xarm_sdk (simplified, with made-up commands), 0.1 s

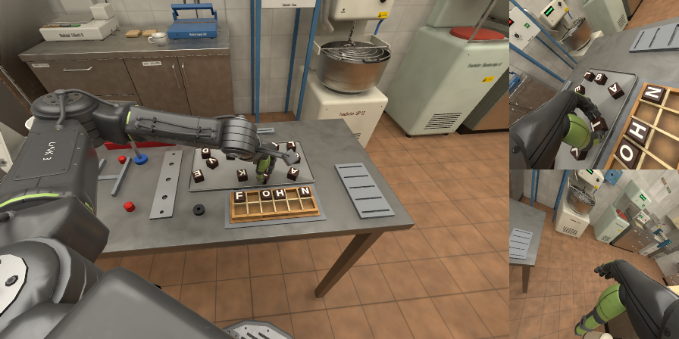R 391 -412 348, 0 0 -100, 100 0 0, 96, tips 15 -12 123, 21 106 124, 4 106 125, -13 107 122, -28 104 102. L 472 192 33, 0 0 -100, -100 -2 0, 24, tips 15 -26 125, 24 -65 126, 6 -65 126, -10 -40 65, -22 -39 59. Base. Head 27 47. Camera 93 35 481, 61 31 -73, 45 -89 0
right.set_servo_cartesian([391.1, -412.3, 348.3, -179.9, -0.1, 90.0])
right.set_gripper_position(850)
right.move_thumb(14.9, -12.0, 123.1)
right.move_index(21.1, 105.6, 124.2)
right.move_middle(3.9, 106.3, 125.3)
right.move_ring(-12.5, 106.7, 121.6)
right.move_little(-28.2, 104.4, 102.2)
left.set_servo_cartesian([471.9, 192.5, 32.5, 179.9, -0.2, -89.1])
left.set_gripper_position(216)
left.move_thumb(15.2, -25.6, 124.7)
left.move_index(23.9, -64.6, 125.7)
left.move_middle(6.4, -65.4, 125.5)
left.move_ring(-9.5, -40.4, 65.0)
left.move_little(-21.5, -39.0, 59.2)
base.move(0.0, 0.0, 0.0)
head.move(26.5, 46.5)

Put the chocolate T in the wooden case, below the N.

right.set_servo_cartesian([391.2, -412.1, 348.3, -179.9, -0.1, 90.0])
left.set_servo_cartesian([472.0, 192.6, 32.5, 179.9, -0.2, -89.0])
left.set_gripper_position(83)
left.move_thumb(16.1, -34.8, 122.1)
left.move_index(22.9, -59.6, 124.7)
left.move_middle(6.4, -60.4, 124.5)
left.move_ring(-9.5, -40.1, 62.5)
left.move_little(-20.4, -39.0, 56.7)
